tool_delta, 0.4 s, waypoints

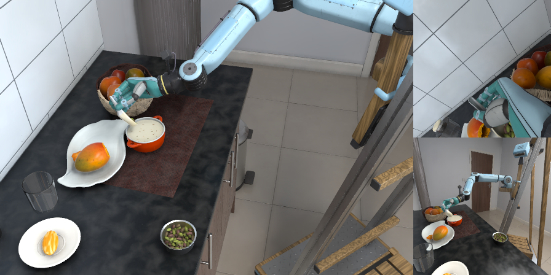R -265 785 1024, -67 28 -69, -70 8 71, 9, tips 15 31 125, 21 56 126, 4 55 125, -12 56 121, -28 51 109. Camera 953, 0 67 74, 100 1 0

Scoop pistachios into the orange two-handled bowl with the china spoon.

R496510471486534514491t500514496i499492497m500499500r500498499l500500500
